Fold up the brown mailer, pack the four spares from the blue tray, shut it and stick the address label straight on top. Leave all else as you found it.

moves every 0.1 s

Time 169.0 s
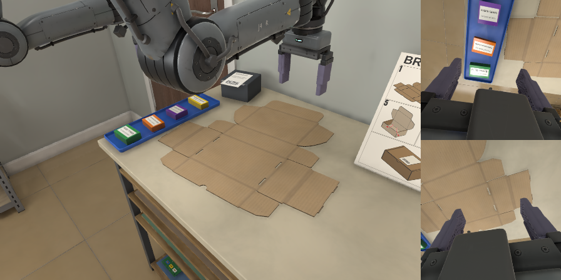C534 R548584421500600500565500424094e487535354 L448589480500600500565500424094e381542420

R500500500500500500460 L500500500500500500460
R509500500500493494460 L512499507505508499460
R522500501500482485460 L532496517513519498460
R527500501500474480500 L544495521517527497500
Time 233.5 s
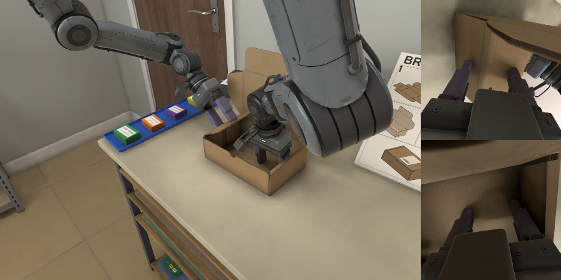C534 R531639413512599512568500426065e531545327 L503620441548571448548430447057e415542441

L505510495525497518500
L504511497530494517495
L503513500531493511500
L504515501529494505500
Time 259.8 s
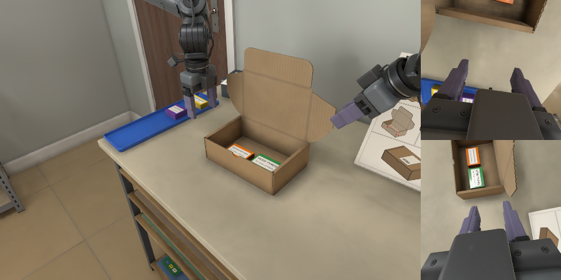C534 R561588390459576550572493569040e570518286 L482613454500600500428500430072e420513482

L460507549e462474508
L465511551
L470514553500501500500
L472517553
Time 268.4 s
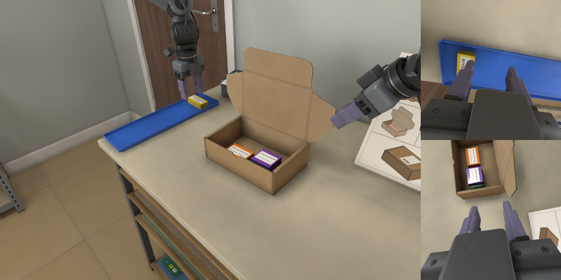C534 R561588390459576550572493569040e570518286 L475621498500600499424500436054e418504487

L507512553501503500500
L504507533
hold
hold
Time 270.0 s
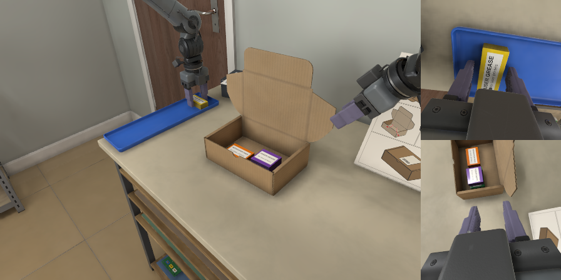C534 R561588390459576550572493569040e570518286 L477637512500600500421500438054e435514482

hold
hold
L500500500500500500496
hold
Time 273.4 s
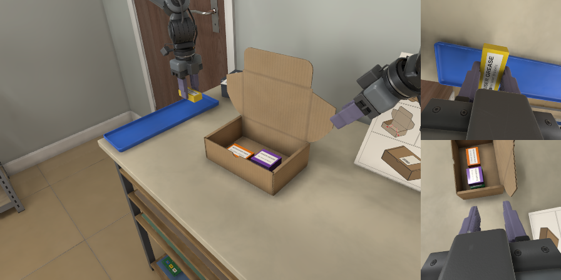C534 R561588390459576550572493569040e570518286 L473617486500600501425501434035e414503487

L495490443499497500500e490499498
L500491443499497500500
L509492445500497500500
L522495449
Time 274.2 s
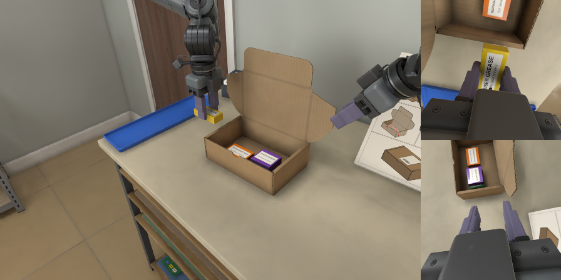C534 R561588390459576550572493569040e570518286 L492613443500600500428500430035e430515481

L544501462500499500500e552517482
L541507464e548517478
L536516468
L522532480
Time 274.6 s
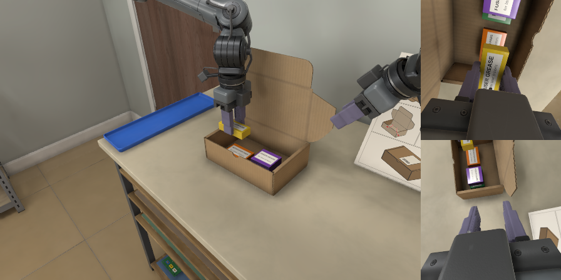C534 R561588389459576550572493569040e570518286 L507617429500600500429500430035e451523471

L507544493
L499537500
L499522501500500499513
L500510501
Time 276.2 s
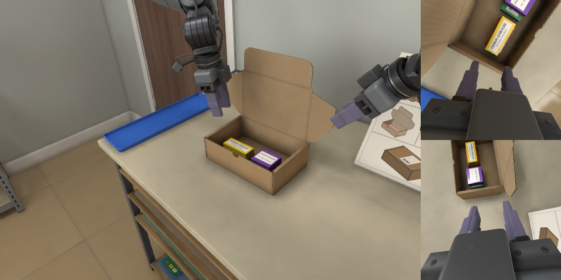C534 R561588390459576550572493569040e570518286 L497604437520598495460503408040e427517480

L469473528492470484500
L472472531492474483500
R501500503 L477472536492482482500
R509499520499500500500 L493478538494502482500
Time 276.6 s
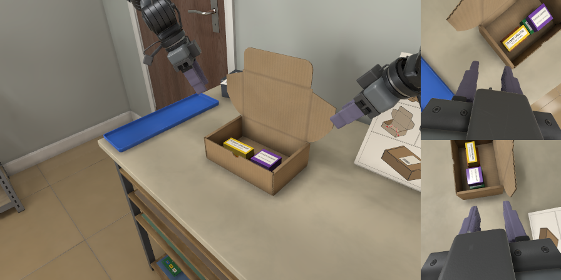C534 R561588390459576550572493569040e570518286 L487593449542591494491497400040e393499481

R517498534499499501500 L509484536497521484500
R514498527 L519489532499530487500
R505499509499500500500 L520494525500533489500e518500510
L519498519500534491500
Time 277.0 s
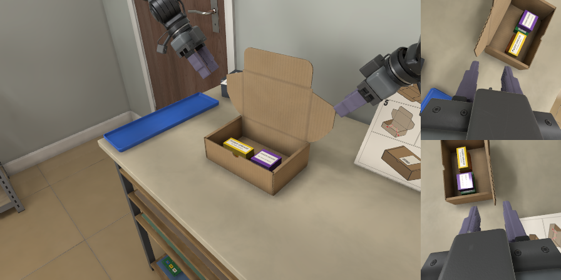C534 R566588399458576549571495570040e573521297 L494588463552579468447501415040e393493484

L518498519501531492500
L512497513501519495500
L504499503500507498500
L499501499
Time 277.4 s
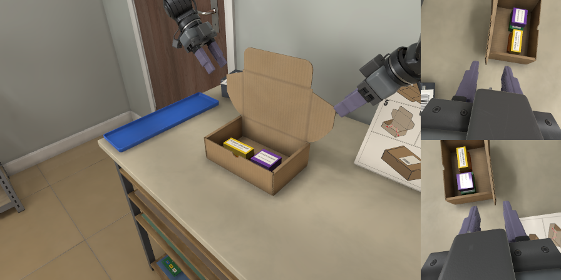C534 R566588399458577549571495570040e573521297 L499587468548576457429505430040e401495487

hold
R500502502500500500490 L502502499500500501490
R495514511498500502500 L511514494498500503500
R490526520495500505476 L520526489495500504476
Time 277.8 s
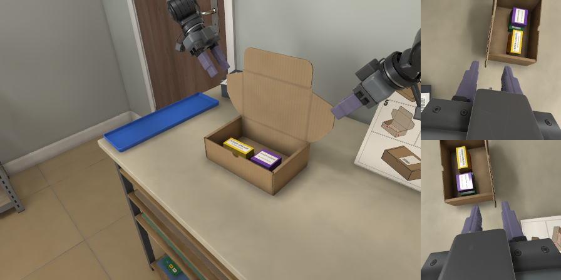C534 R565590401457577548571497570035e572523300 L501590467546577456428503430040e404498487

R489526521496500504500 L521526489496500504500
R490520515498500502479 L515520491498500502460
R493512506 L506511493
L501504497
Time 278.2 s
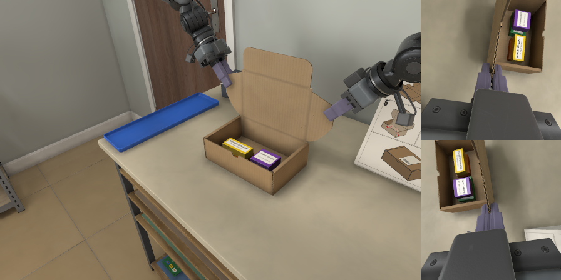C534 R562598408453576545571502570002e571527310 L507599463544576452428498430006e414505486

hold
R496506499499502499500 L499501499500498501500
R494506497499509499500 L497501497500491501500
R491506495499517499500 L494500493501483500500
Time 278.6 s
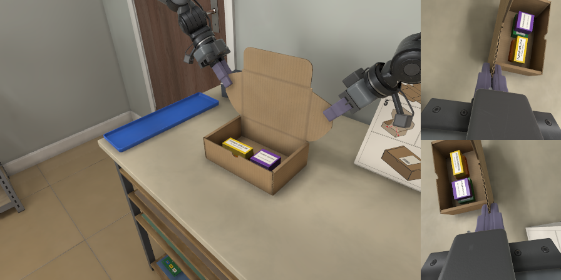C534 R561598408457576548577503564002e570527307 L507599462547577457435497424006e412505485

R488506493500524499500 L492501489501476500500
R486506493500529499500 L493501488501471500500
R485506495499532499500 L494501487501469500500e474500489
R484506497499533500500 L495501485500468500500
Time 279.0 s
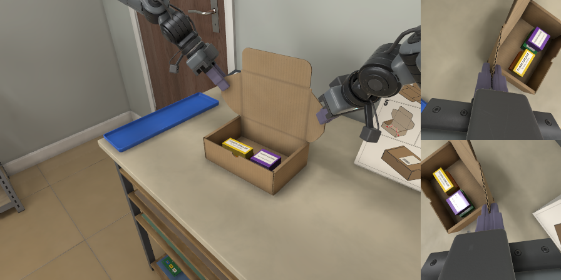C534 R556597405483576562597500525002e559530290 L504599458561577482472499404006e399505481

R484506499499533500500 L498501485500468500500
R484506500499532500500 L499500485501468500500
R485505502499531501500 L501500486501468500500
R486505503499531501500 L503500486501468500500
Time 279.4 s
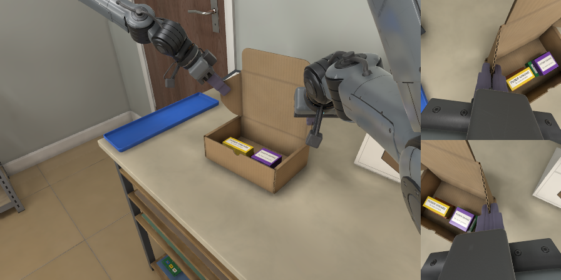C534 R551598405511576564599500483002e540536282 L504599453563577509514499401006e394512474

R487505505499530501500e447521512 L504499487501469500500
R487504505499529501500e435523523 L505499488500470500500
R489505505499528501500e432521533 L506499490500471499500
R490505505499527501500e444516540 L506499491501472499500
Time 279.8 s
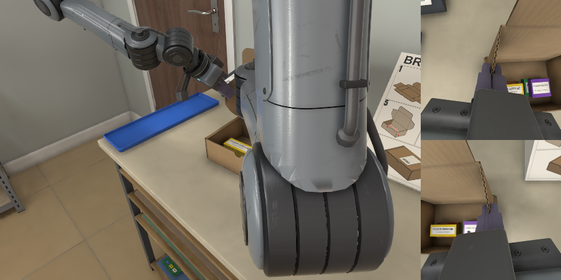C534 R546598407541576551578500438002e514545291 L506599447552577538560499420006e401528462

R492505505499524501500 L506499492501475500500e536539460
R494505504499520501500 L506500493500479500500e535532462
R495506501501512500500 L502501494502487499500e522521472
R496507497503504498500 L498502495504495497500e506511481
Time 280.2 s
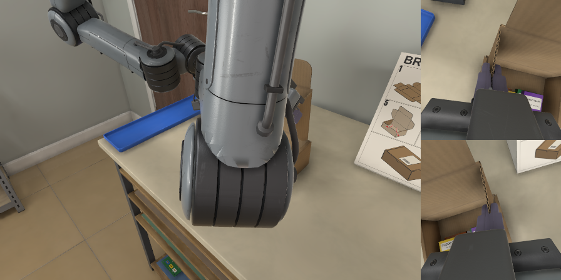C534 R543598409552575541561501421002e501547305 L508599445541576550577500437006e413541447

R495510492506500493500 L494505493508499492500e489506479
R493513489510499488500 L490508491513501488500e479505472
R491516487514498485500 L487512489517502485500e476506464
R491519486516498482500 L488515489519502482500e479506457
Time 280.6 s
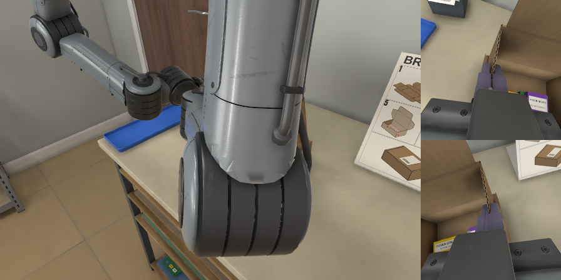C534 R539603404564553555563504423002e502545296 L503604441555554564577498436006e407544435

R491520487517499480500 L488517490520502481500e487506452
R492521488517499480500 L489518490520502481500e499507448
R494520491516499481500 L490518492519502483500e512507448
R496518493514499483500 L492517494517502485500e523506451
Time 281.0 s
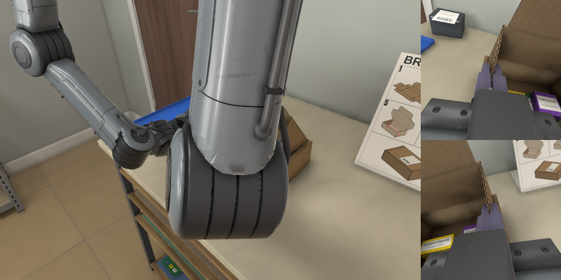C534 R535612400573516567567505426002e499546301 L499611438567517572574496432006e406547414

R497511496508499489500 L495511496511502491500e520504467
hold
L499501498
hold
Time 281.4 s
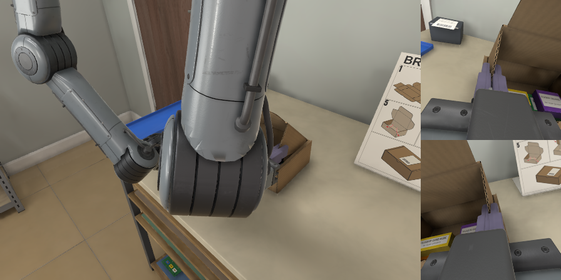C534 R535614400573509568568505427002e496547308 L498613437569509572573496431006e411548405

R500500499499501499510
hold
hold
R501500500
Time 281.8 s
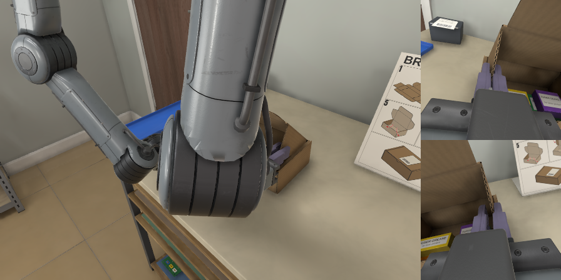C534 R535614399573509568568504427012e495547308 L498613437569509572573496431006e411548405

R499500499
R489499489
R477497477499499500540
R483494478494492502540
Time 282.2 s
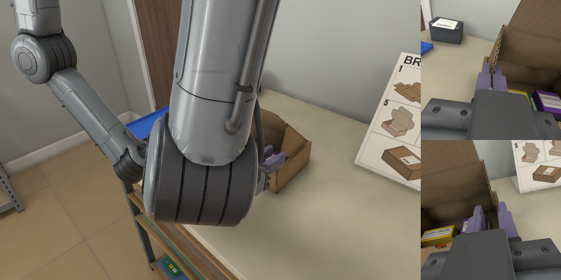C534 R528613394572511569569503428033e493546305 L498613437569509572572496431006e411548405

R500491488488484503531
R513489494485479503500
R515488497482474505500
R515487498480471506500
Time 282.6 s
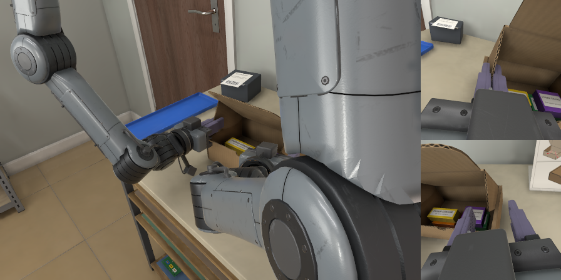C534 R533608391544534583589494455057e518540281 L498613437569509572572497431006e411548405

R517485497479469505500
R517484496479469505500
R516484494478469505500
R516484495478470504500
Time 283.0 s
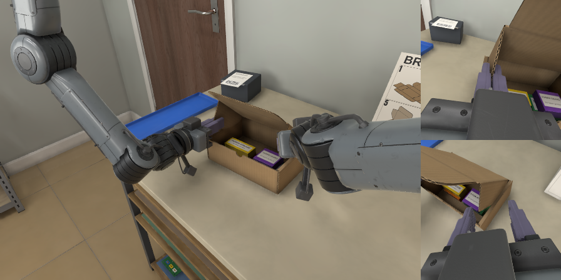C534 R539601389502562578600494502057e553521272 L498613436569509572572496431006e411548405

R514480501478472499500
R510475508478474493500
R506471516480476488500
R503469523483480483500
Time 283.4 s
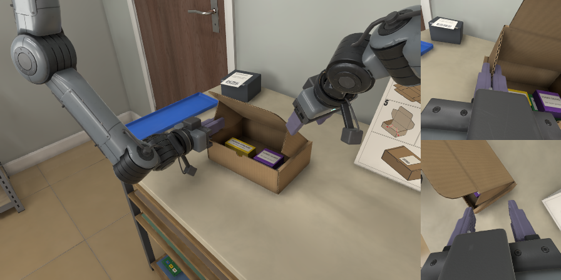C534 R543590393487584553591489540057e571513281 L498613436569509572572496431006e411548405

R499469528486482480500
R492472531487483481500
R487475533488484482500e512512603
R475488533491489486500e510498601
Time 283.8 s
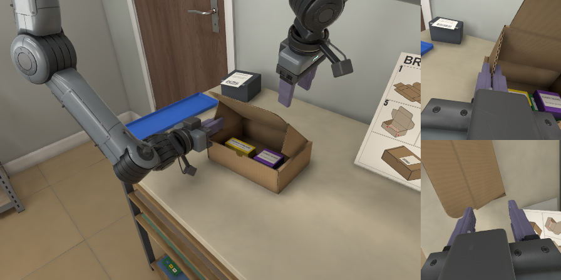C534 R538579406501594535573476564057e578521314 L498613437569509572572497431006e411548405

R460506529e502491585
R460518513497499499500e498493553
R475520496497499501500e498499518
R487522489497499503500e497504497
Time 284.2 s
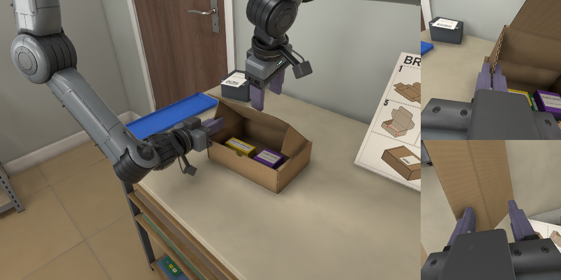C534 R525586409502595531571477567056e579518338 L498613437569509572572497431006e411548405

R491525490496499505500
R495527496496499505500
R500529503496499504500
R505528508496499504500
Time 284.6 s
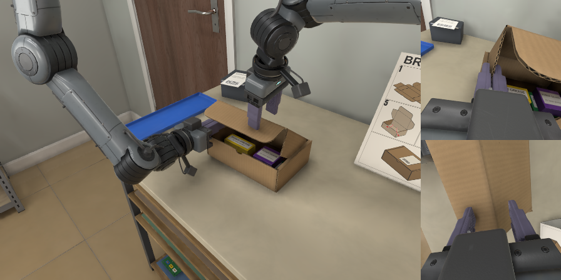C534 R523598407494597523571488569057e577521335 L498614437568509572573497432006e411548405

R510524512497499504500 L500499500499500499510
R506508507500500501500 L500499500499501499508
R497489496503501497500
R493476493
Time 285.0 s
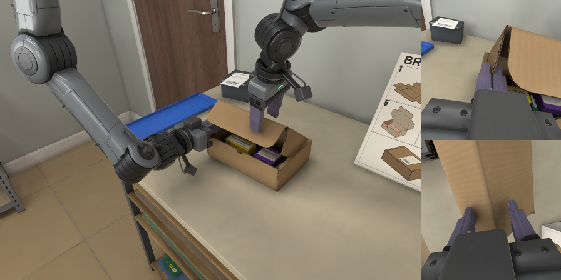C534 R523598408494597523571488570056e576522336 L498613437569509572573496431006e411548405

R496471496502500498500
R500477500
L500500500
L489499488e493497488
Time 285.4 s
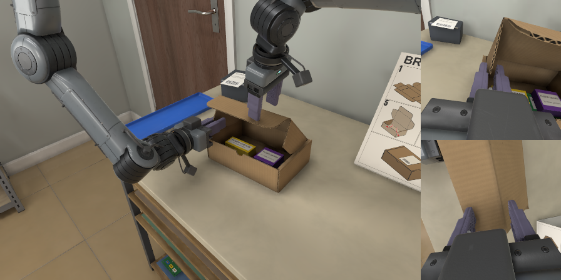C534 R523590408495597524571486569056e578520337 L498613437569509572572496431014e411548406

L475497474500500500486e481491474
R499500499 L473496483499502507500e463488495
L481494508497506517500
L487491527496509523500
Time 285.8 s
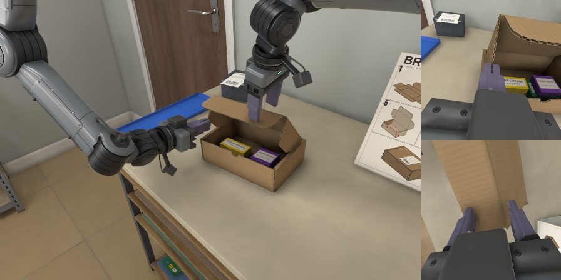C534 R523590407495597524571487569057e578520337 L488611434570523567568505427002e396543406

L487490533496512527500
R501501499500500500500 L488491533495515530500
L493492532496519530500
L500493531497522529500
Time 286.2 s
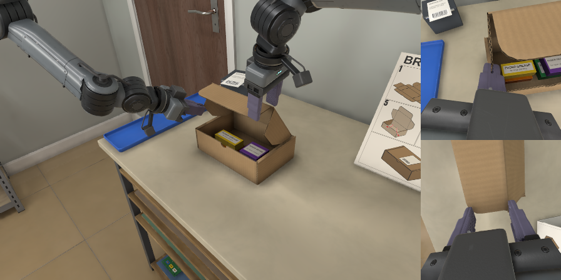C534 R523590407495597524571487569057e578520337 L485608447568556547541525412002e380531435

L507495526497524527500
L511497523497525525500
L514500519497524522500e516473554
L515501518497523519500
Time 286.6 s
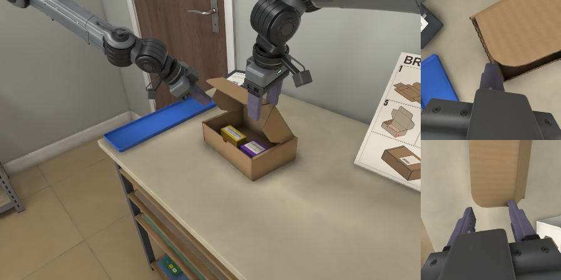C534 R523590408495597525571486569057e578520337 L490607455556580522497528404000e383518460

L516502517497522518500
L511502511498514512500
L505500505499505505500
hold
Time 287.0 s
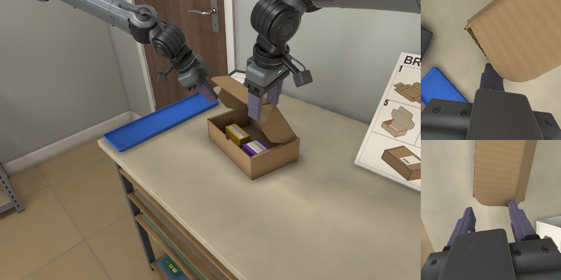C534 R523590407495597525571486569057e578520337 L494608458547587511477524406000e390516468

hold
R500500500500500500500 L499498501500500500540
L492487506500503501540
L486475512500508502540
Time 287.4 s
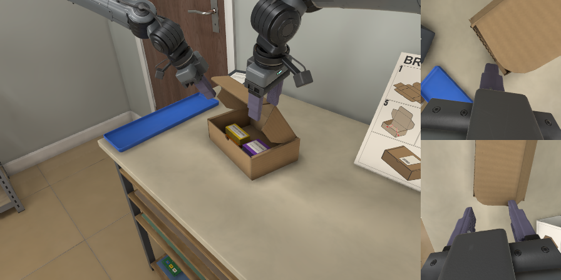C534 R523590407495597525571486569057e578520337 L493605459547588510475524406000e389514469

L491461516501519504540
L499454513501529508540
L511459500503531511534
L521471483505529512500
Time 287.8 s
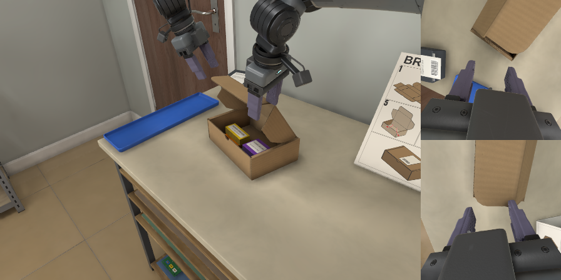C534 R523590408495597525571486569057e578520337 L493586462537593496437522426057e393505478

L531484466506525512500
L536493459507520511500e582525510
L536500458506516509500e585509511
L531505464505512508500e577499508
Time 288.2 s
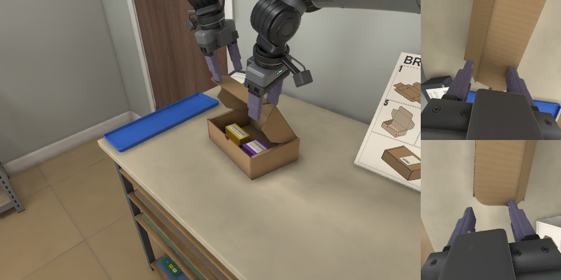C534 R523590407495597525571486569057e578520337 L507584445522598497416517449057e424513482

L518513473503507505500e551498502
L507519482501503502500e523500499
L497522489e504503497
R502499499500501500460 L493522492
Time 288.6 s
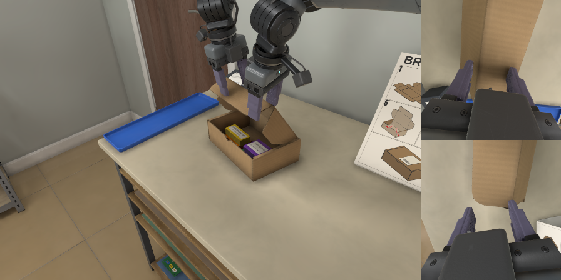C534 R523590407495597525571486569057e578520337 L509592438518598498413515453057e437513482

R517497495499506501460 L491522494499500501500
R534497493498512503460 L492520495
R547503499497518505500 L497513497
R549512508496520505500
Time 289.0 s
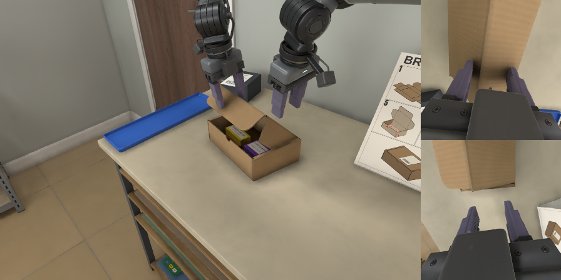C534 R536590406495597523582491557044e582516330 L506599437516599497413513453057e434516480

R543524517497514504460
R536533523498507503470
R528538527498502503500 L500500500
R520540531499499502500
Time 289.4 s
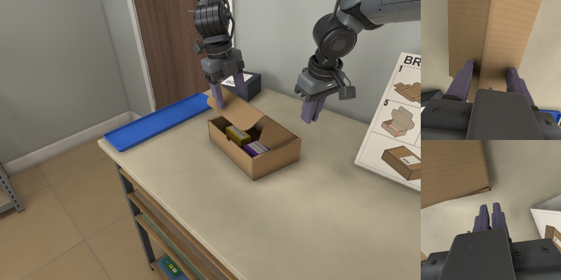C534 R553606416491598519589499545001e580518333 L506599437517599497413513453057e434516480

R507539535499498501500
R493536538
R482532542499499499500
R475528539498499498500e465505552
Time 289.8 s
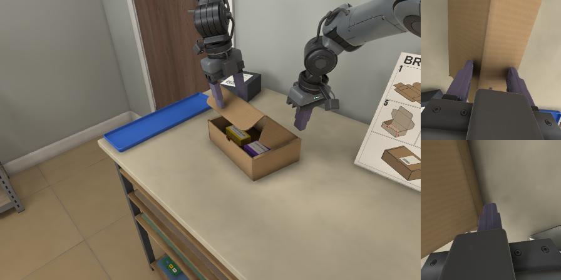C534 R550621433491598516589501546000e570523351 L506599437517599497413513453057e434516480

R473522530e469504540
R477517518499500499500
R487510506
R495502502
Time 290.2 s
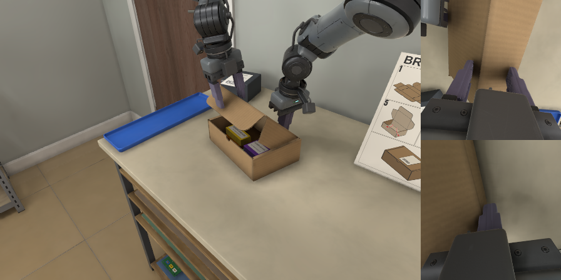C534 R542627440492599515588501547000e559524364 L506599437517599497413513453057e434516480

hold
hold
hold
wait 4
L506510500500499499493
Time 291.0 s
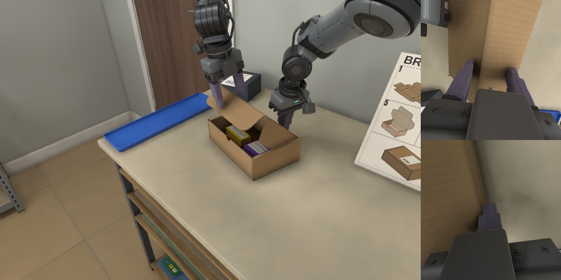C534 R542627440492599515588500547000e559524364 L506599437517599497413513453057e434516480

L510519501501498498500
L511521501504498493500
L509519501506498488500
L502520500507498485500
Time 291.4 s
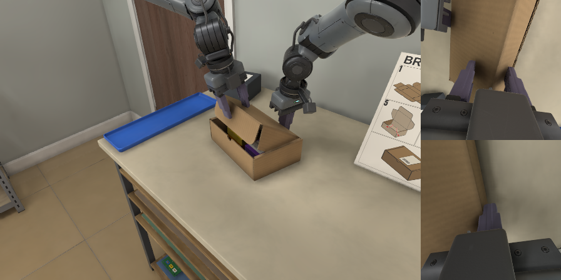C534 R543627440492599515589500547000e560524364 L510607437525597503416523451051e431519478

L497520498508498485500
L494520498508498486500
L495519498506499489505
L495513498500500500500
